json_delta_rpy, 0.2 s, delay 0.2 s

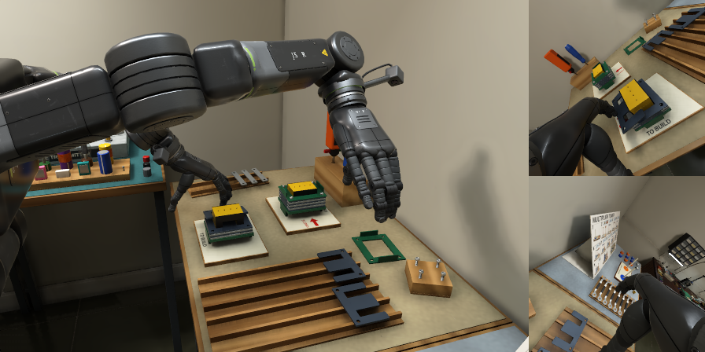R 630 -308 240, 0 -9 -100, 2 -100 9, 96, tips 16 -24 117, 21 94 125, 4 98 125, -13 117 116, -28 112 97. L 420 62 62, 0 0 -100, -100 -1 0, 96, tips 16 25 117, 18 -93 125, 4 -99 125, -13 -117 116, -28 -112 97. Base. Camera 321 -784 529, 26 87 -42, 96 -28 0

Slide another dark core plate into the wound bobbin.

{"left": {"position": {"x": -0.1, "y": -0.4, "z": -0.3}, "index": {"index_x": -1.1, "index_y": -0.1, "index_z": 0.7}}}
